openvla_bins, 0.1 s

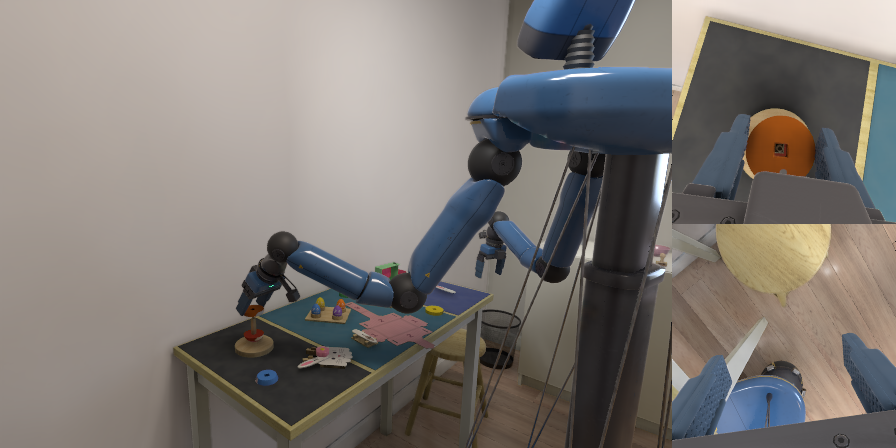R 621 198 1661, -5 94 33, 92 -8 38, 94. L -227 218 1098, -45 73 52, 64 -15 76, 57. Base. Camera 554, 0 -98 -20

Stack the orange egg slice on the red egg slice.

128 128 128 128 128 128 255 128 129 128 128 129 128 144 128 128 128
